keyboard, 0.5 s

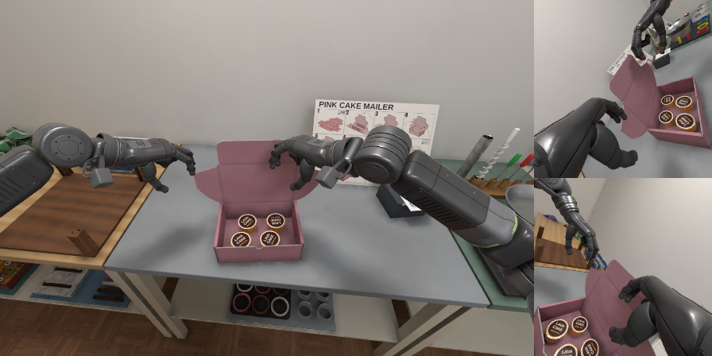R 42 356 412, -35 91 23, -58 -40 71, 52, tips 15 13 124, 24 79 125, 6 81 125, -10 40 66, -21 39 60. L -214 382 427, 20 96 20, -74 28 -61, 58, tips 15 -10 125, 24 -82 126, 6 -85 126, -10 -40 66, -21 -39 59. Base. Head -3 39. Camera 1380, 0 67 75, 100 0 0

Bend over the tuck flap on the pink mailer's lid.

R> a17 r31 w20 e18 j7 x15 thumb 0 3 0 index 0 -3 0 middle 0 -5 0 L> a8 f25 w49 i8 q16 l6 x9 thumb 0 1 0 index 0 1 0 middle 0 4 0 ring -1 1 1 little 0 0 1
